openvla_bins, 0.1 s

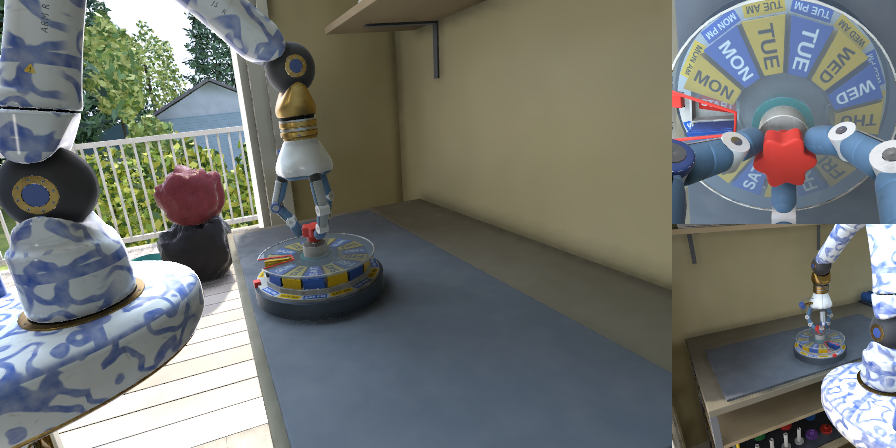R -39 6 662, 12 95 29, 99 -9 -9, 32, tips 0 -23 145, 21 12 145, -21 12 146. Base. Camera 318, -10 -95 -29

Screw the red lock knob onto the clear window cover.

128 128 128 133 168 141 32 128 128 128 128 128 128 128 128 128 128 128 128
